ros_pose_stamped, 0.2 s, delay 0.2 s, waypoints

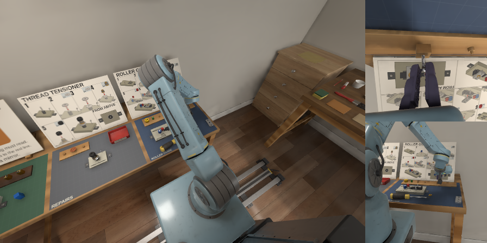R 604 -147 54, 55 15 -82, -33 94 -6, 9. Camera 7 149 713, 55 -30 -78, -48 -88 0
pose: {position: {x: 0.6039, y: -0.1466, z: 0.0537}, orientation: {x: -0.169, y: 0.940, z: 0.024, w: 0.297}}
gripper: {position: 0.0095}

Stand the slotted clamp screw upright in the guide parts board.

pose: {position: {x: 0.6040, y: -0.1467, z: 0.0453}, orientation: {x: -0.173, y: 0.938, z: 0.022, w: 0.301}}
gripper: {position: 0.0000}
